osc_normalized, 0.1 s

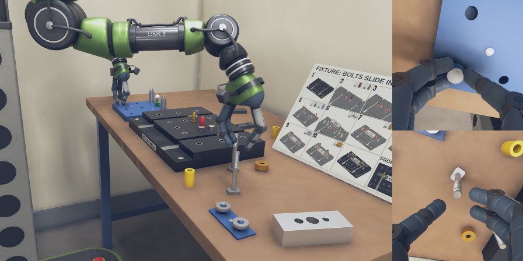R 368 -412 132, 0 0 -100, -41 91 0, 26, tips 0 -22 146, 12 21 146, -12 21 146. L 314 337 43, 0 0 -100, 16 -99 0, 10, tips 0 14 145, 12 -13 147, -12 -13 146. Base. Camera -77 -1020 413, 45 83 -33, 88 -46 5

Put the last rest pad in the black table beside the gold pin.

[0.000, 0.002, 0.001, 0.000, 0.000, 0.000, 0.58, 0.000, 0.000, 0.000, 0.000, 0.000, 0.000, 0.000, 0.000, 0.000, 0.033, -0.080, 0.062, 0.000, 0.003, -0.028, 1.00, 0.000, 0.000, 0.000, 0.000, 0.000, 0.000, 0.000, 0.000, 0.000, 0.000, 0.000, 0.000]
